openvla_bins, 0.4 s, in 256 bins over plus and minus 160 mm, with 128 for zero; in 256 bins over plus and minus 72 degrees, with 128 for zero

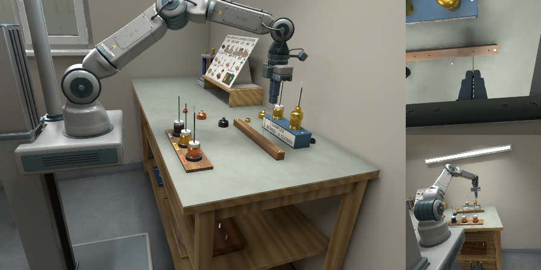R 241 -122 912, -2 92 39, 32 38 -87, 2. Base. Camera 432, 2 -92 -39

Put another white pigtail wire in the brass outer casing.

87 117 127 128 128 128 0 128 128 128
